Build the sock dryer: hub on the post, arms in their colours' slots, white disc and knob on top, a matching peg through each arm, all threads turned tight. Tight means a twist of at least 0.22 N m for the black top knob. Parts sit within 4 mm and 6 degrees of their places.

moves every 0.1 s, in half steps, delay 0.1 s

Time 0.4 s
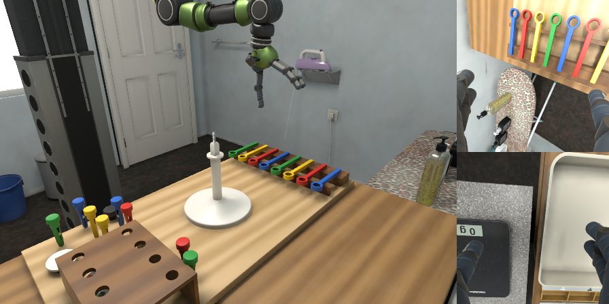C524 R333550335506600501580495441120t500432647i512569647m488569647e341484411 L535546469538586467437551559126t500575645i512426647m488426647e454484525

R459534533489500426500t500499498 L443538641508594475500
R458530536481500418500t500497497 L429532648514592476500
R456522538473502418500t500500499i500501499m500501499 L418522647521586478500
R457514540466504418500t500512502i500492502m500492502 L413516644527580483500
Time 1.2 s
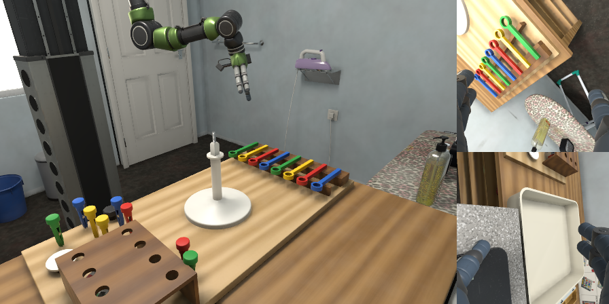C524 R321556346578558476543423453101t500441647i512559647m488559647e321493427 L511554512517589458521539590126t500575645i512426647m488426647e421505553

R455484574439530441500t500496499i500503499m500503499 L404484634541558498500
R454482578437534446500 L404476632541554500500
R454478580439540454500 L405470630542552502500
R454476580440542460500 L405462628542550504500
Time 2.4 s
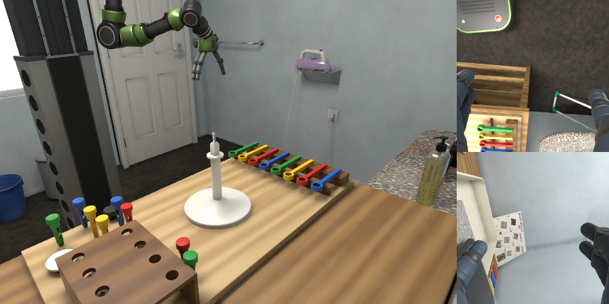C524 R306548370569483429488402513108t500437646i512562647m488562647e326505461 L479543557500600500572500570126t500575645i512426647m488426647e384504566

R500498502
hold
hold
hold
hold
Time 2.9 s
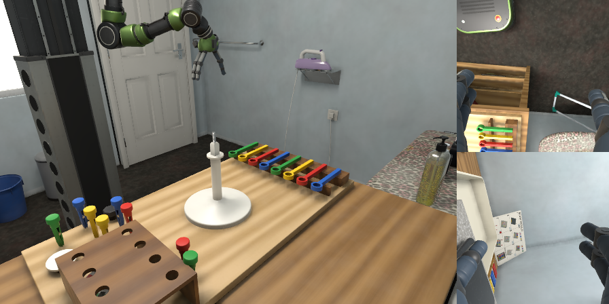C524 R306548369568483429488402513108t500437646i512562647m488562647e327505461 L479543557500600500572500570126t500575645i512426647m488426647e384504566

hold
R501498504 B501500501
B506503504
B515509509
B526516515
B536522521
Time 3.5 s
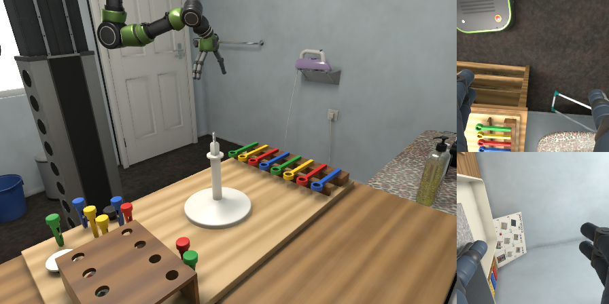C524 R310549369569482430488402513108t500437646i512562647m488562647e331505461 L480543558501600500571500571126t500575645i512426647m488426647e387504566

B544527526
B550531530
B554533533
B556535535
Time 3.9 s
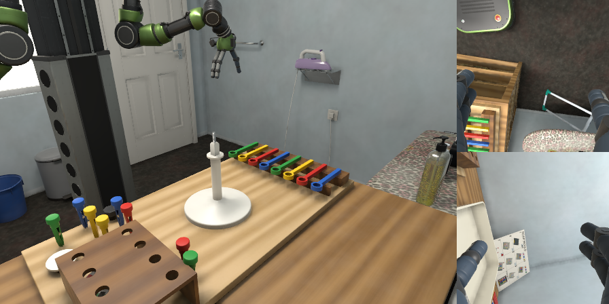C524 R343548365574483435487401512108t500437646i512562647m488562647e356505458 L500543565500600500566500575126t500575645i512426647m488426647e405504567

B556535535
B555534534
R499498502 B552532532
B546528528
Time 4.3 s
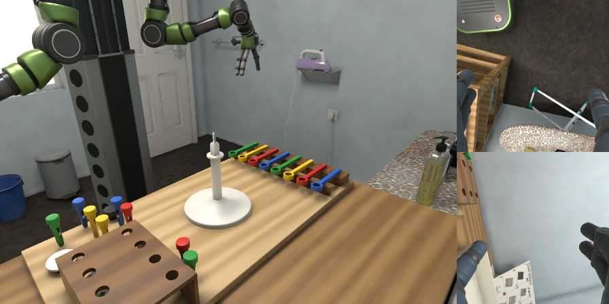C524 R388548362580483443486401510108t500437646i512562647m488562647e391505456 L523543578500600500558500582126t500575645i512426647m488426647e428504570

B539524524
B530518519
B521512513
B510506506
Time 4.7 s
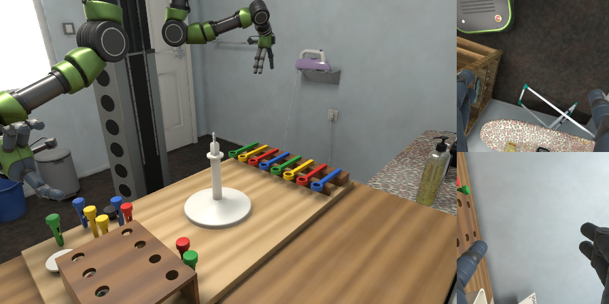C524 R421548364584483449486401509108t500437646i512562647m488562647e416505458 L540544589500600500551500586126t500575645i512426647m488426647e445504574

hold
hold
hold
hold
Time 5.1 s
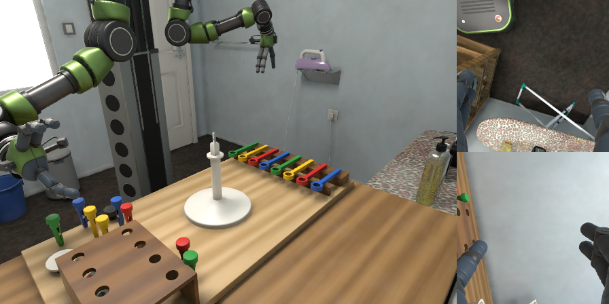C524 R424548364585483450485402509108t500437646i512562647m488562647e420505458 L541543590500600500551500586126t500575645i512426647m488426647e447504574

hold
hold
hold
hold
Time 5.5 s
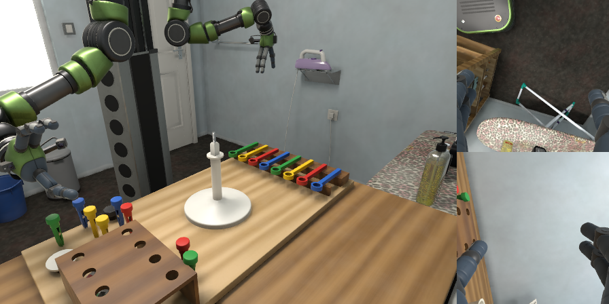C524 R425548364585483450485401509108t500437646i512562647m488562647e420505458 L541543590500600500551500586126t500575645i512426647m488426647e447504574

L496498501
hold
hold
hold
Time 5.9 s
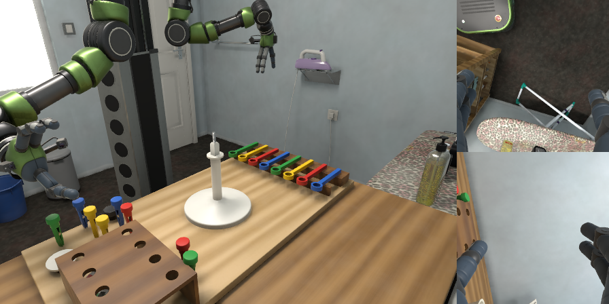C524 R425548364585483450485402509108t500437646i512562647m488562647e420505458 L541543590500600500551500586126t500575645i512426647m488426647e447504574

hold
R505488495531492507500
R503484489557484520500
R468506498561480554500
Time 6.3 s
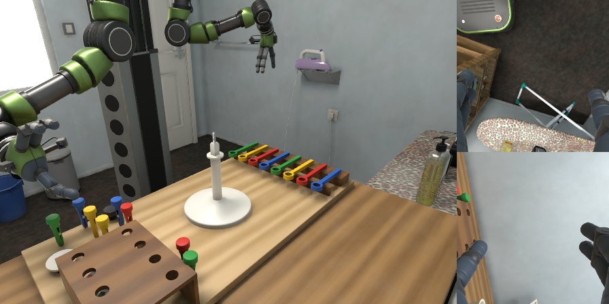C524 R425548364585485450486401506108t500437646i512562647m488562647e420505458 L541543590500600500551500586126t500575645i512426647m488426647e447504574

R429540520547478587500
R405562557532476609500
R407570588529480612500
R440588604533504589500
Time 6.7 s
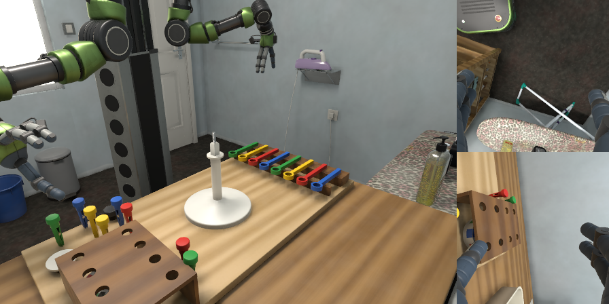C524 R417554366587532462525406477108t500437646i512562647m488562647e419504456 L541543590500600500551500586126t500575645i512426647m488426647e447504574

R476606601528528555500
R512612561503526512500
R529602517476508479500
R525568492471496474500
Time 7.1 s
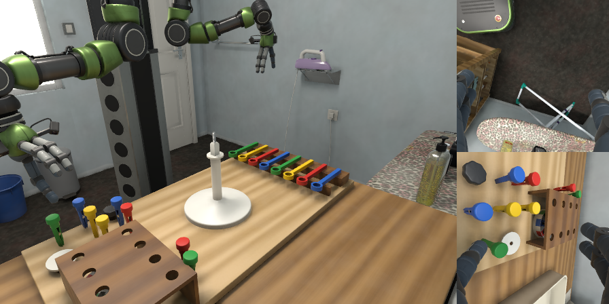C524 R410570381566566464555425462108t500437646i512562647m488562647e427506467 L541543590500600500551500586126t500575645i512426647m488426647e447504574

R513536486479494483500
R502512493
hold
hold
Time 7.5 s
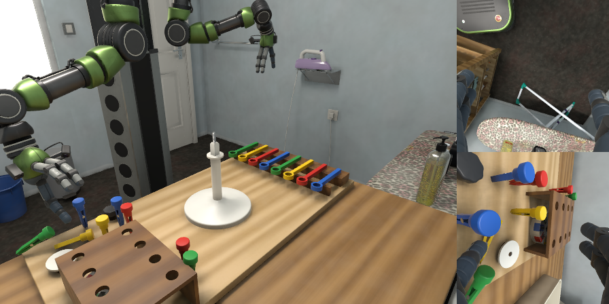C524 R414578379573553458546415473108t500437646i512562647m488562647e426506466 L541543590500600500551500586126t500575645i512426647m488426647e447504574

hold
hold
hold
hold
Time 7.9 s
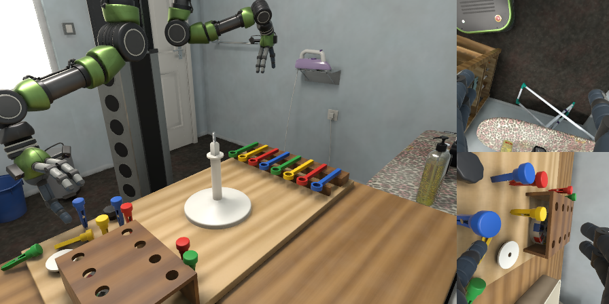C524 R414578379573553458546415474108t500437646i512562647m488562647e426506466 L541543590500600500551500586126t500575645i512426647m488426647e447504574

R506480492510508499500t500502500i500497500m500497500
R516462481522516496500t500510500i500489500m500489500
R533452460542532495500t500511500i500488500m500488500
R547456442560548493500t500511500i500488500m500488500
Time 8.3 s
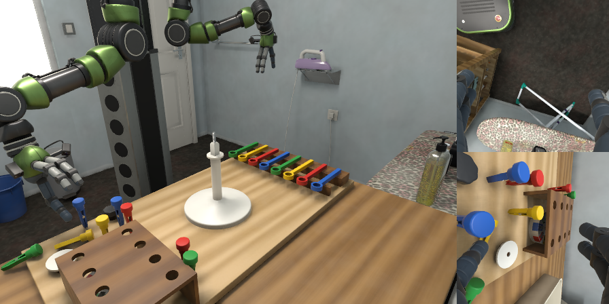C524 R415576378572555458545416468101t500440646i512558647m488558647e426506466 L541543590500600500551500586126t500575645i512426647m488426647e447504574

R558468427572562492500t500511500i500488500m500488500
R563478422579570492500t500511500i500488500m500488500
R564486421577576493500t500511500i500488500m500488500
R565488423573578494500t500511500i500488500m500488500
